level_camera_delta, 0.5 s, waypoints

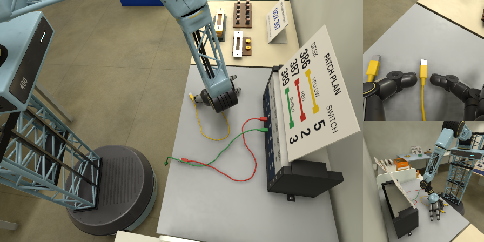R 63 764 649, -8 71 70, 95 -15 26, 22, tips 0 -23 157, 30 123 158, 0 22 160, -30 125 157. Camera 1625, -8 83 55, 100 9 0

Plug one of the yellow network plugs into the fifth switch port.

R500503501500500500491t500504500i500501499m500495500
